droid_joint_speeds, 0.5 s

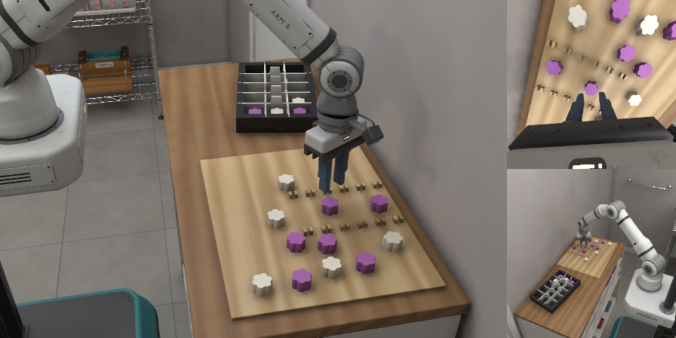R joints 23 49 84 0 47 39, 632 -247 79, 0 0 -100, -88 -48 1, 28. Torso joints 544. Base. Camera 325 -1080 723, 15 80 -57, 98 -19 -1

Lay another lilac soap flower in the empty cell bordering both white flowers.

[0.00, 0.09, 0.01, 0.02, -0.12, 0.00, 0.58, 0.000, 0.000, 0.000, 0.000]
